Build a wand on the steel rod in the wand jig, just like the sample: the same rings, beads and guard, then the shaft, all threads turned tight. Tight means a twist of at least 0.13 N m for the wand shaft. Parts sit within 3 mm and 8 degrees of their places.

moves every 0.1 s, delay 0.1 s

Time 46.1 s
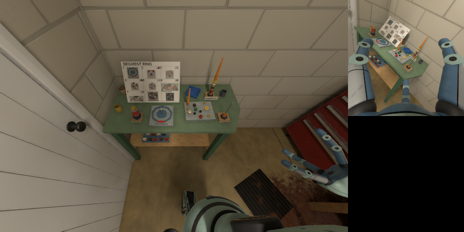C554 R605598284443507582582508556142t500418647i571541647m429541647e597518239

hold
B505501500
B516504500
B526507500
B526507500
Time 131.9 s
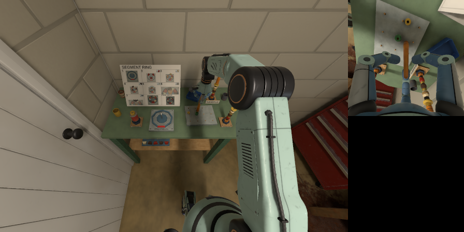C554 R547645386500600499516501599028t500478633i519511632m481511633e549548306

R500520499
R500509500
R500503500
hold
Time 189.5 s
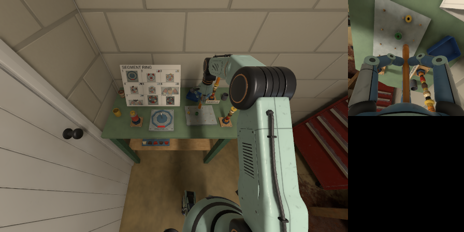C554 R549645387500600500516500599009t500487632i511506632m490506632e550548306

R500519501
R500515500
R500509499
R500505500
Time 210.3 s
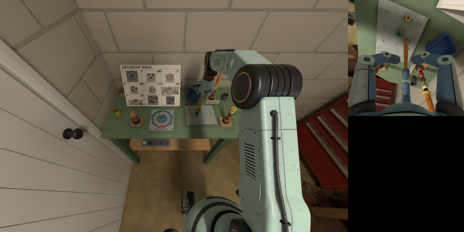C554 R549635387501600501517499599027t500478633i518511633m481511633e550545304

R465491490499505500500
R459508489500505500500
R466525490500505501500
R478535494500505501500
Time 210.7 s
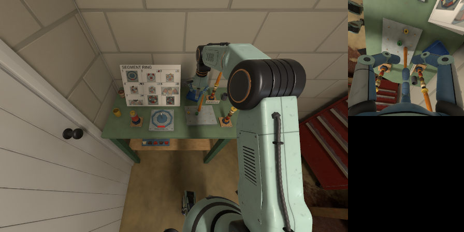C554 R535631383501600500524500597027t500478633i518511633m481511633e544541301

R490541497500505500500
R496542499500504500500
R499541500500503501500
R500540500500503501500
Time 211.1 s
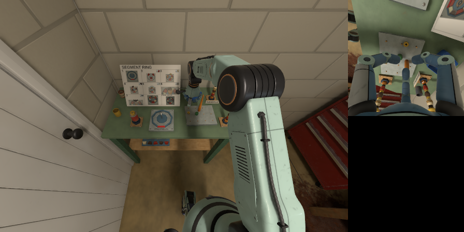C554 R529647381501600500530500595027t500478633i518511633m481511633e541546304

R501535500
R500525500
R500515500
hold
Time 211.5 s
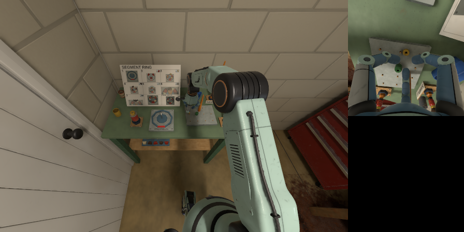C554 R529663381500600500533500594027t500478633i518511633m481511633e540554309

hold
R500500500
hold
R500504500500502500500
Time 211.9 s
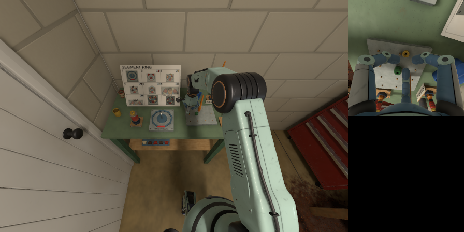C554 R529664382500600500533500594027t500478633i518511633m481511633e540554309

R501512500500504500500
R501518500500505499500
R500521500500504499500
R500519500500502500500
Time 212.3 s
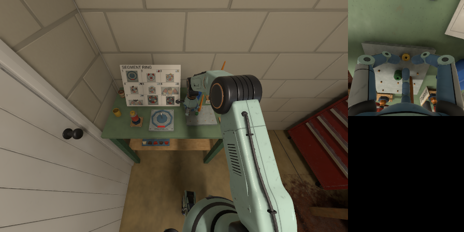C554 R529670381501600500538500592027t500478633i518511633m481511633e540557310

R500514500
R500508500
R500503500
Ri501500500
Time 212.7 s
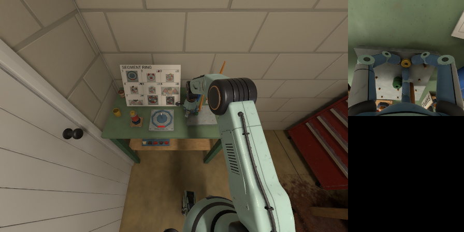C554 R529674382500600500539500592027t500478632i518511632m481511632e540561312

hold
R500503500m500500501
Rt500505501i497497501m504498501
hold
Ri496497500
Rt500504500i495498500m505498500
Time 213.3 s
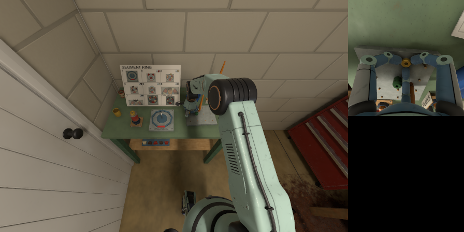C554 R529674382500600500539500592022t500481633i517510633m483510633e540561312

Rt500499500i496498500m505497500
Ri496498500
Ri496497500m504497500
Rt500502499i498499499m502499499
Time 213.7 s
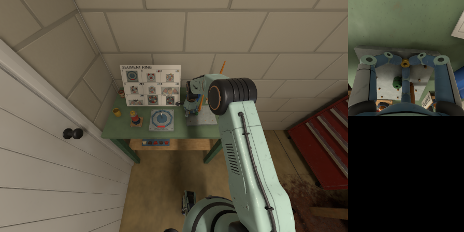C554 R529674382500600500539500592017t500481632i513507633m486507633e540561312

Rt500504498i496498497m504498497
R500504499500500500500
R500499500t500504499i496498498m505498498
R500491500m504498498
R501480499
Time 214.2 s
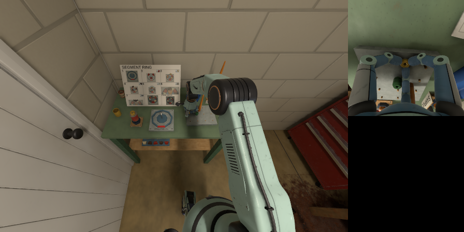C554 R529674381500600500539500592015t500482632i513507632m487507632e540560312

R504470497
R512466494
R522467489
R531469485
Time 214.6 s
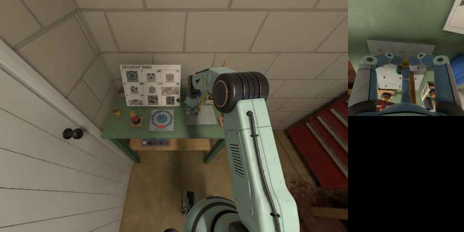C554 R532662380500600500539499592015t500483632i513507632m487507632e542552308

R535469482
R537471481
R538471481
R537472481
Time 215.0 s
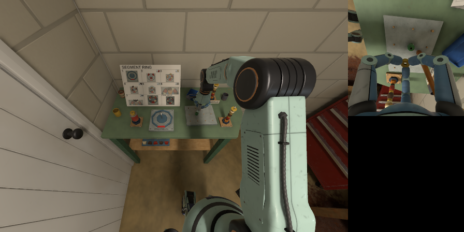C554 R548647371500600501539499592015t500483632i513507632m487507632e551536297

R537472481
R537472483
R538473484
R540476487
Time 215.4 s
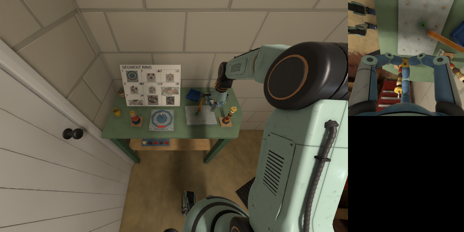C554 R563636364500600501539500592015t500483632i513507632m487507632e557529289

R543481493
R544488500
R543495506
R535499507
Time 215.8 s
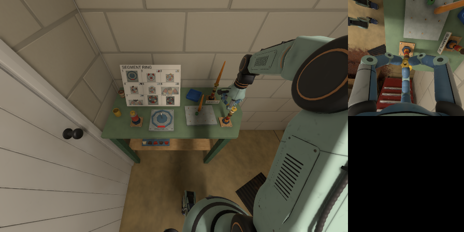C554 R581628360500600500539500592015t500483632i513507632m487507632e563526285

R525500506
R514500504
R506500501
Rt500503498i495499498m504499499
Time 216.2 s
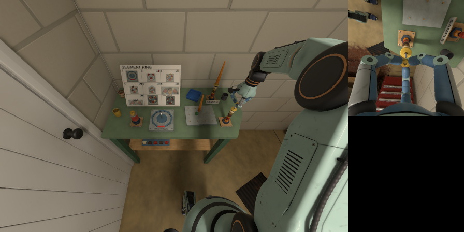C554 R593627363500600500539500592015t500483632i513507632m487507632e568529287

R500500500
hold
R500503501
R500508501
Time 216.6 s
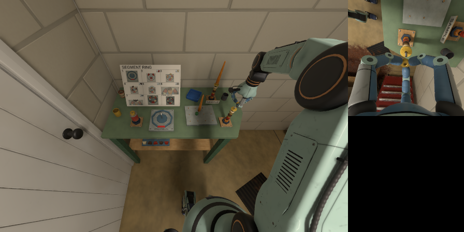C554 R593627363500600500539500592015t500483632i512508632m487508633e569529287

R499512501
R499512501
R500511501
R500510500
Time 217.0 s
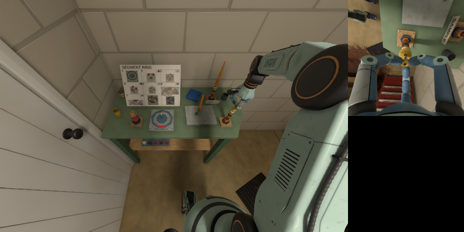C554 R593632363500600500539500592015t500483632i512508632m487508633e569530289

R500509500i496497497m505498497
R500509500
R500509500
R500508500
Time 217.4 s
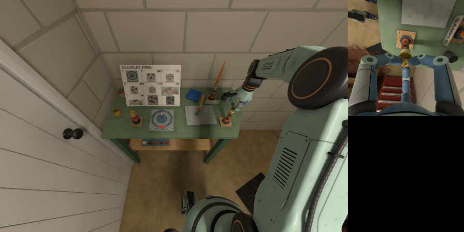C554 R593636363500600500539500592015t500483632i512507632m487508633e569532291

R500506500
R500503500
hold
hold
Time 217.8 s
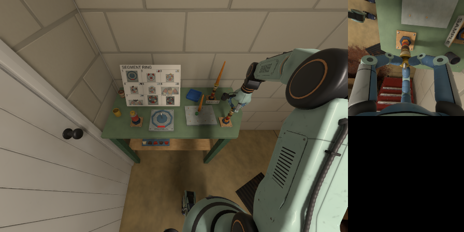C554 R593639363500600500539500592015t500483632i512507632m487508633e570533291

Rt500501500i498499499m502499499
Rt500501500i499500500m501500500
Rt500498500i502501500m498501500
Rt500496500i504502500m496502500
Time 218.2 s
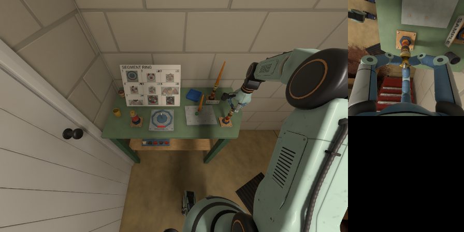C554 R593639363500600500539500592015t500483632i513507633m487508633e570533291

Rt500494500i506503500m494503500
Ri506503500m494503500
Rt500499500i503502500m496502500
hold
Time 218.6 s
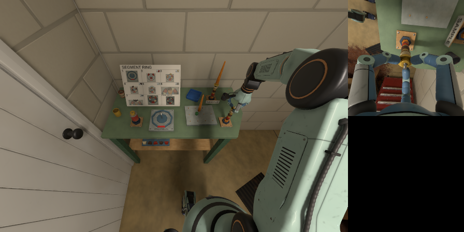C554 R593639363500600500539500592028t500477632i519510633m481511633e570533291

R500496500t500501500m500499500
R500488500m501499500
R495480503
R486475507
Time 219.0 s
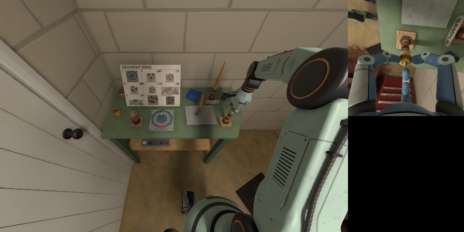C554 R593636363500600500539500592028t500478632i519511633m481511633e569532290

R479479510500495500500
R478490511500488500500
R482498510500484500500
R483500509500483500500
